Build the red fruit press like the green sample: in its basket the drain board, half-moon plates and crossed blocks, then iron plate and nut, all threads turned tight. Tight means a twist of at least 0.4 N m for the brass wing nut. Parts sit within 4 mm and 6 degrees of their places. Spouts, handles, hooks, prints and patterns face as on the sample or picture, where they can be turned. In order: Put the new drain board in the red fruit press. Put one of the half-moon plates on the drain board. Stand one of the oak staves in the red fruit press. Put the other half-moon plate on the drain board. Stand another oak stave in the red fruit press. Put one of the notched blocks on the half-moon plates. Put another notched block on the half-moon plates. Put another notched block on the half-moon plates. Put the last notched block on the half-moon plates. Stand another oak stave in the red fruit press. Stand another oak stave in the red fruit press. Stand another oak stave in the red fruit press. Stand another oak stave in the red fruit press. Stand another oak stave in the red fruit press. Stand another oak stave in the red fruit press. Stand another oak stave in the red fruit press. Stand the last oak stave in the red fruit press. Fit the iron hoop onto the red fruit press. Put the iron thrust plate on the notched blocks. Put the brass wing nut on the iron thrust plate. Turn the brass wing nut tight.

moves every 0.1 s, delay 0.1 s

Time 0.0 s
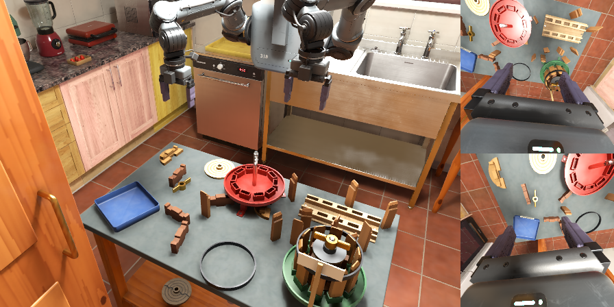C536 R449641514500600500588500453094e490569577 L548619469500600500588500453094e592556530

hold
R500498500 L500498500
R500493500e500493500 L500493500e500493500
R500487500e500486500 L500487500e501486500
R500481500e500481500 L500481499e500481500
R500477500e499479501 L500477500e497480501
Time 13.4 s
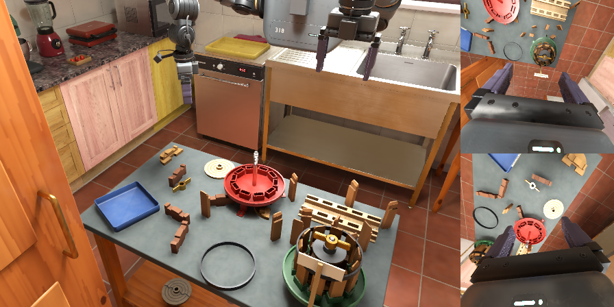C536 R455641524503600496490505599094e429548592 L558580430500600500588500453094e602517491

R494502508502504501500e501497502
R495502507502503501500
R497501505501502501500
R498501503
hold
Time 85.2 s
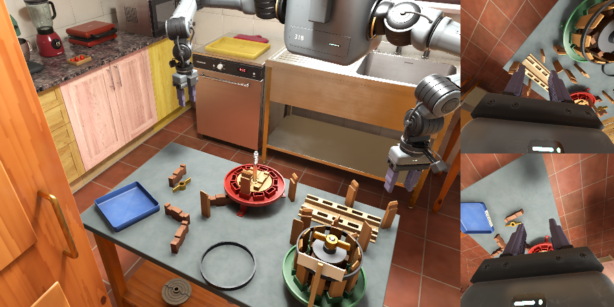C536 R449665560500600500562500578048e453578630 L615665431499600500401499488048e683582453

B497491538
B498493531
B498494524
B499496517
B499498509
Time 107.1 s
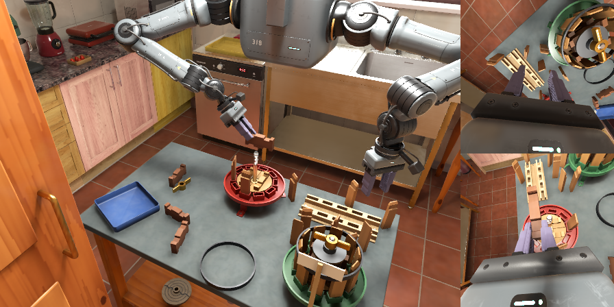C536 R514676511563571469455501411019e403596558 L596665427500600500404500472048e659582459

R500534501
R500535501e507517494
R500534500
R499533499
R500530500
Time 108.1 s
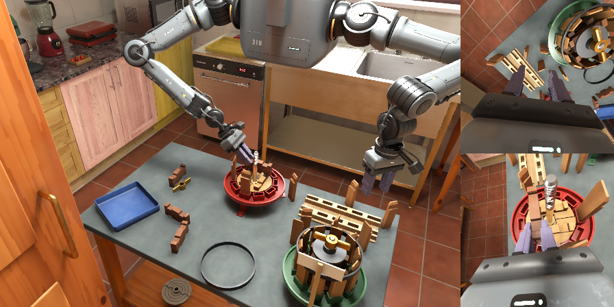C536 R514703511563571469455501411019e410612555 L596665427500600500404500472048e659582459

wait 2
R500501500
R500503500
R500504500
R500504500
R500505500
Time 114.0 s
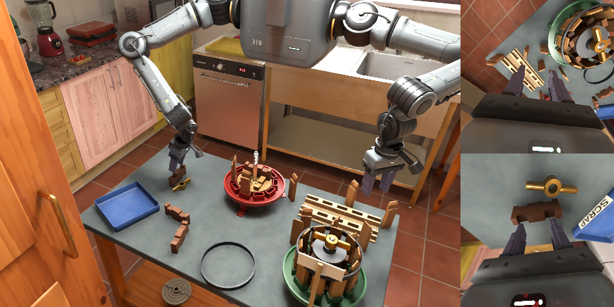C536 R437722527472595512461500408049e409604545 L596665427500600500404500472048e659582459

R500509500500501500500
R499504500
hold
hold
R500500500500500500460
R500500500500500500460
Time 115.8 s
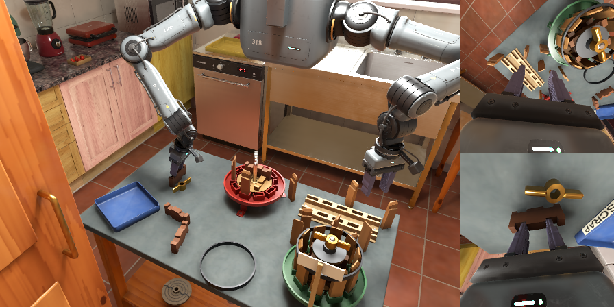C536 R437726527472595512460500408037e411606544 L596665427500600500404500472048e659582459

R508466497500505500500
R518456492500512500500
R530453488501519500500e505487475
R539453485501523500500e512478456
R542456484501525500500e518465445
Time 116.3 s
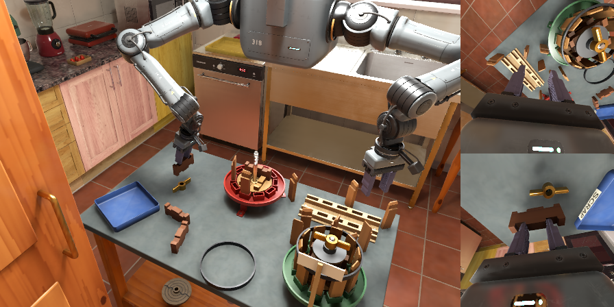C536 R447706523476595518441500419037e410600540 L596665427500600500404500472048e659582459

R543457484501527500500e522455445
R543457484501527500500e526455452
R544457484501527500500e523459464
R545459483500528500500e522464471
R548464481500529500500e524467474 Le501498500
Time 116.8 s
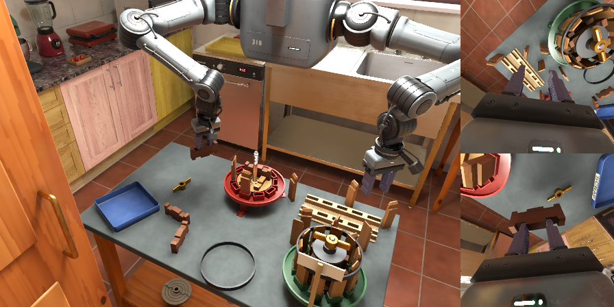C536 R471683514487595527410500457037e421579515 L596665427500600500404500472048e659582459

R552468479501531500500e523477478
R554471479501532500500e520488482
R554473478500533500500e516497486
R554476478500533499500e516501488
R551478480500531499500
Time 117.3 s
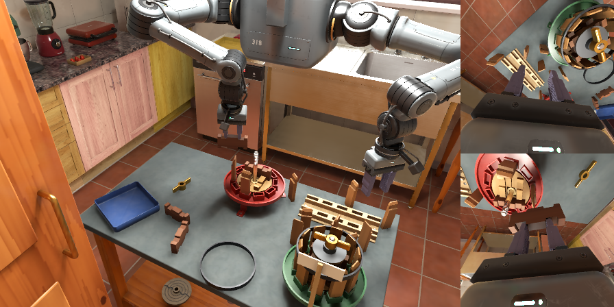C536 R499667502504595530401500515037e432569504 L596665427500600500404500472048e659582459

R540486483500524500500
R526500489500516500500
R513515494500508500500
R504527498
R500532500
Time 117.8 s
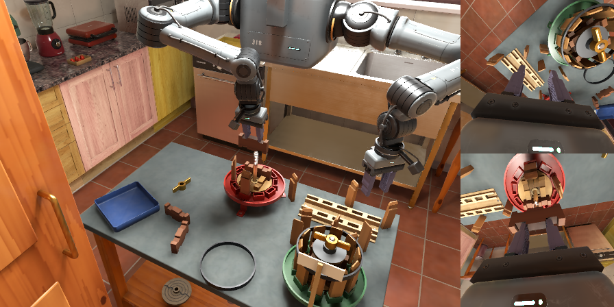C536 R515666496514595527411500546037e440573499 L596665427500600500404500472048e659582459

R499533500
R499533500
R500533500
R500533500
R500532500
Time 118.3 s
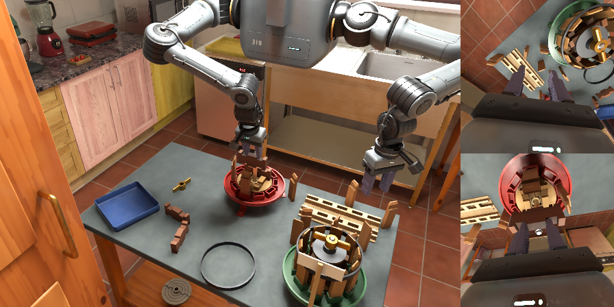C536 R515685496514595527411500546037e442584498 L596665427500600500404500472048e659582459

R500531500
R500528500
R500519500
R500510500
R499504499
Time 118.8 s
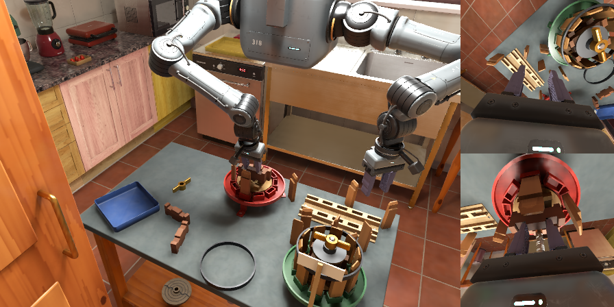C536 R515699496514595527411500546037e446594498 L596665427500600500404500472048e659582459

hold
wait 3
R500501500
R500503500
R500505500
R500505500
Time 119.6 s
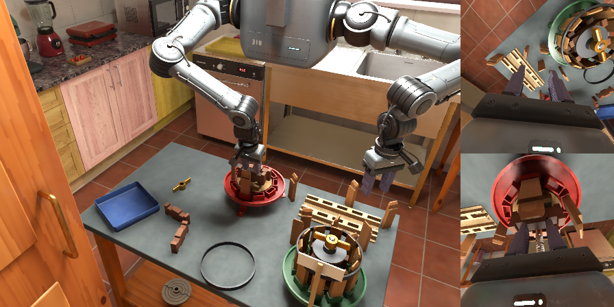C536 R515700496514595527411500546037e446595498 L596665427500600500404500472048e659582459

R500505500
R500505500
R500505500
R500504500
R500504500
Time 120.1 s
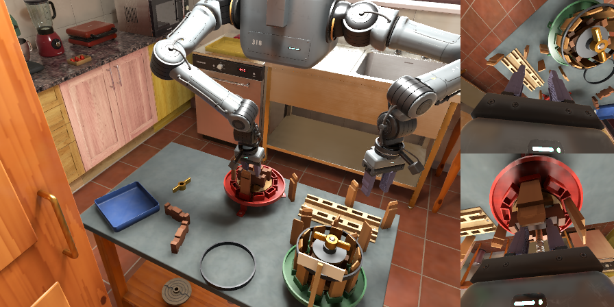C536 R515703496514595527411500546037e447597498 L596665427500600500404500472048e659582459

R500505500
R500505500
R500505500
R500504500
hold
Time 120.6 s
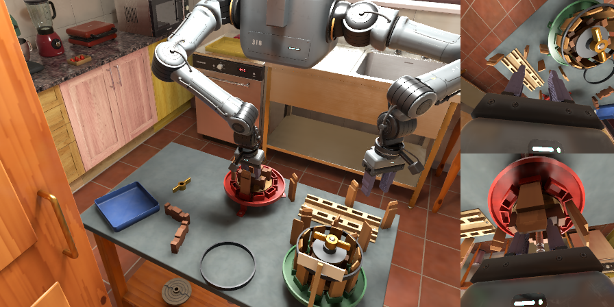C536 R515705496514595527411500546037e447599498 L596665427500600500404500472048e659582459

hold
R500500500
hold
hold
hold
R500500500500500500511
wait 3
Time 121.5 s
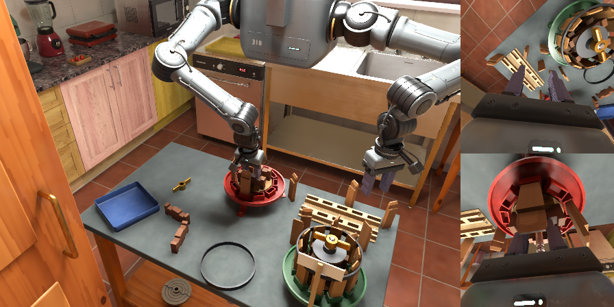C536 R515705496514595527411500546045e447599498 L596665427500600500404500472048e659582459

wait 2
R500498500
R500494500
R500484500
R500468500500501500500
R497459497499503500500
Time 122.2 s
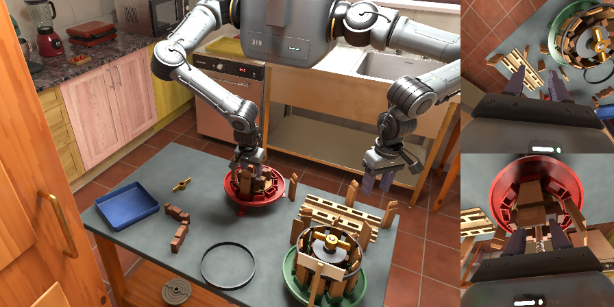C536 R515702496514595527411500546048e446597498 L596665427500600500404500472048e659582459

R490465491498506501500
R480478483498512501500
R468493472497521502500
R458502463496527504500e473493518
R454506460496529505500
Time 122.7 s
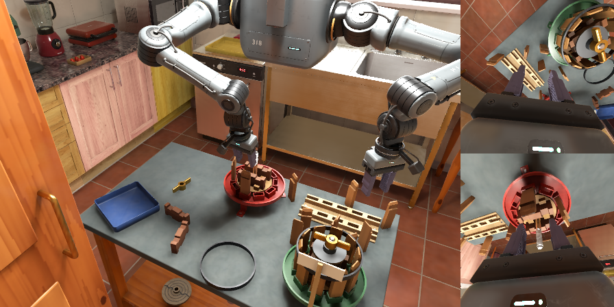C536 R506687488517597520422501562048e435587503 L596665427500600500404500472048e659582459

R453509459496529505500
R453513460496529506500
R455518462497528506500
R457524464497527506500
R458529465498526506500e507515498
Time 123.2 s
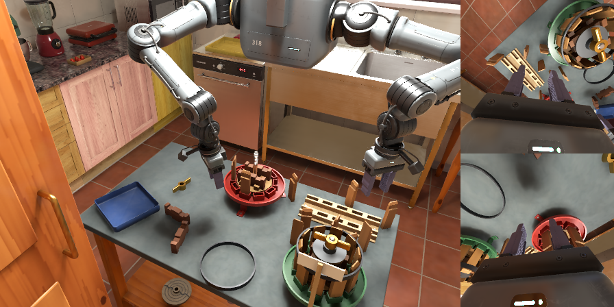C536 R481693466513599505466500594048e427589510 L596665427500600500404500472048e659582459

R459532466499525506500e514516493
R459531466499525506500
R461530469500524506500
R468529474500520505500
R480529482500513504500
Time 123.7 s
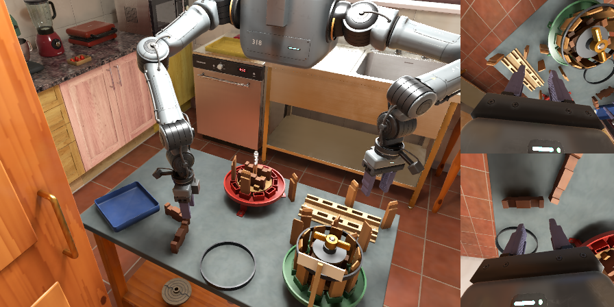C536 R457710448503600500514500599048e435599506 L595665427500600500404500472048e659582459

R490525491500506502500
R498513496500502501500
R500503499
hold
hold
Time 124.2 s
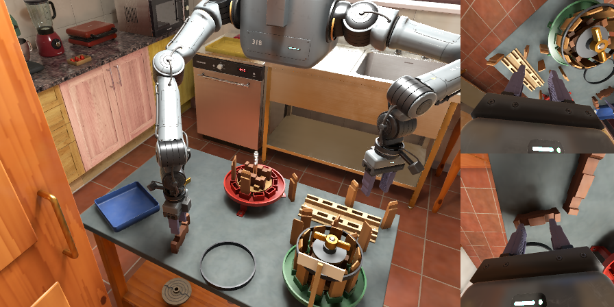C536 R451719443500600500527500596048e445606503 L596665427500600500404500472048e659582459

hold
R500503500
R500508500
R501515499
R501519499
